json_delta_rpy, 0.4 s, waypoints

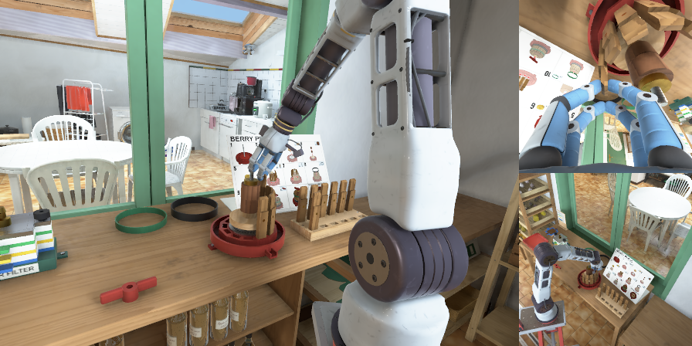R 519 -446 192, 38 -17 -91, 42 91 0, 3, tips 19 -11 146, 18 9 147, -18 4 146, -18 -6 145. Camera 498 414 437, 2 -96 -28, -100 -4 7

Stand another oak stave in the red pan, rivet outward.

{"arm": {"position": {"x": 1.4, "y": 3.0, "z": -15.0}, "rotation": {"roll": -0.4, "pitch": -0.4, "yaw": 0.3}, "grip": 0.00, "thumb": {"thumb_x": 0.0, "thumb_y": 12.3, "thumb_z": -5.9}, "index": {"index_x": 0.0, "index_y": -20.2, "index_z": -9.9}, "middle": {"middle_x": 0.0, "middle_y": -16.1, "middle_z": -9.1}, "ring": {"ring_x": 0.0, "ring_y": 16.2, "ring_z": -8.3}}}
